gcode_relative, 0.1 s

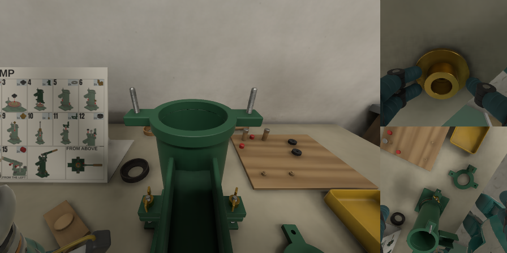R 362 -197 386, 0 1 -100, -88 -48 -1, 126, tips 0 -75 146, 12 74 147, -12 74 147. L 210 172 29, -9 15 -99, -86 -50 0, 52, tips 0 35 145, 12 -34 147, -12 -34 146. Base. Head 0 30. Camera 199 0 310, 87 0 -50, 0 -100 0

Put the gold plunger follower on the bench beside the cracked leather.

T2 G91 G1 X0.0 Y0.0 Z0.0 A0.0 B0.0 C0.0 S43.2
T2 M100 (thumb) 0.0 -7.9 -0.2
T2 M100 (index) 0.0 8.3 0.3
T2 M100 (middle) 0.0 8.2 0.0
